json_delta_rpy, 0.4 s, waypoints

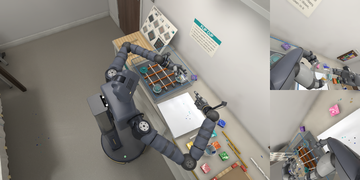R 548 -180 247, 2 100 -6, 48 -6 -87, 86, tips 15 -4 125, 23 97 126, 6 97 125, -10 40 66, -21 38 59. L 552 -3 251, -2 -98 -22, -98 -3 21, 50, tips 15 -6 125, 24 -71 126, 7 -70 125, -10 -41 58, -22 -41 52. Base. Camera -96 -465 1274, 23 44 -87, 89 -46 0

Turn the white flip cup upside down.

{"right": {"position": {"x": -18.7, "y": -69.5, "z": -16.1}, "rotation": {"roll": -14.9, "pitch": -12.7, "yaw": 15.8}, "grip": 0.89, "thumb": {"thumb_x": 0.1, "thumb_y": 0.0, "thumb_z": 0.0}, "index": {"index_x": -0.1, "index_y": -0.1, "index_z": 0.0}, "middle": {"middle_x": 0.0, "middle_y": 0.2, "middle_z": 0.0}, "ring": {"ring_x": 0.0, "ring_y": -0.2, "ring_z": -0.1}, "little": {"little_x": 0.2, "little_y": -0.1, "little_z": 0.1}}, "left": {"position": {"x": -41.4, "y": 94.9, "z": -20.1}, "rotation": {"roll": 22.0, "pitch": -5.6, "yaw": -10.0}, "grip": 0.36, "thumb": {"thumb_x": 0.0, "thumb_y": -6.8, "thumb_z": 0.0}, "index": {"index_x": -0.8, "index_y": 3.9, "index_z": -1.2}, "middle": {"middle_x": -0.2, "middle_y": 2.6, "middle_z": -0.8}, "ring": {"ring_x": -0.4, "ring_y": 0.5, "ring_z": 0.7}, "little": {"little_x": 0.6, "little_y": 0.8, "little_z": 0.6}}}
